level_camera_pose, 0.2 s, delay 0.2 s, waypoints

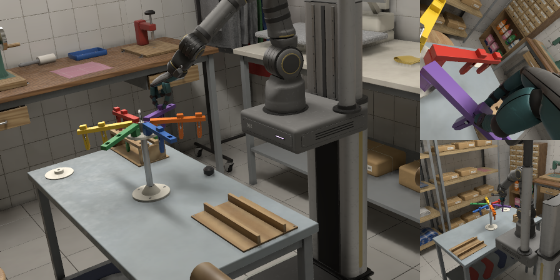R -201 521 1733, -8 100 -2, -91 -6 41, 3, tips 13 30 104, 13 54 104, 5 38 53. Base. Camera 775, -3 35 94, 100 9 0
R450630683492600498409494541003t500500500i500500500m500500500 B500500500

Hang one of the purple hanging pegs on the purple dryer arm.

R450631683492600498409493541000t500507498i502493498
